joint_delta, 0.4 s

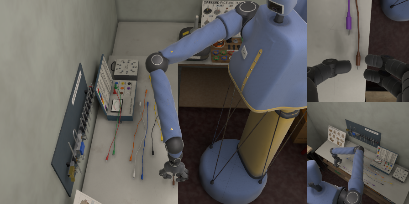R joints 82 -10 -113 80 -68 -5 20, 621 292 852, 0 0 -100, -95 32 0, 23, tips 0 -23 159, 15 22 160, -15 22 160. Torso joints 866. Base. Camera 898 1048 2503, -14 -62 -77, -97 24 -2

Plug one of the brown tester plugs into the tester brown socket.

R475500482481521488471500t500500500i500500500m500500500 B500500500
